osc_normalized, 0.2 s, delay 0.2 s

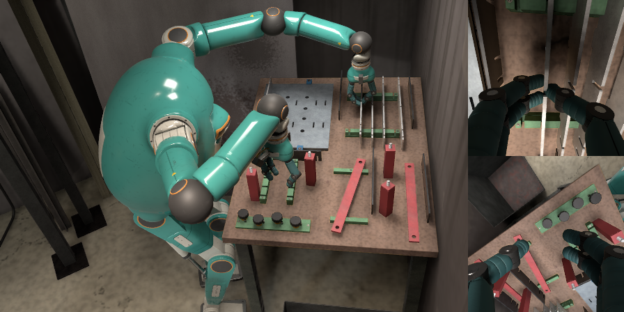R 310 -322 258, 0 0 -100, -68 73 0, 39, tips 0 -29 146, 12 27 147, -12 27 147. L 652 152 75, 4 -1 -100, 96 -27 4, 0, tips 0 7 144, 12 -8 146, -12 -8 146. Base. Camera 251 -1259 1267, -4 72 -69, 99 -9 -14

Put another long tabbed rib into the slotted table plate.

[0.000, 0.000, 0.000, 0.000, 0.000, 0.000, 0.37, 0.000, 0.000, 0.000, 0.000, 0.000, 0.000, 0.000, 0.000, 0.000, 0.000, 0.000, 0.000, 0.000, 0.000, 0.000, 1.00, 0.000, 0.000, 0.000, 0.000, 0.000, 0.000, 0.000, 0.000, 0.000, 0.000, 0.000, 0.000]
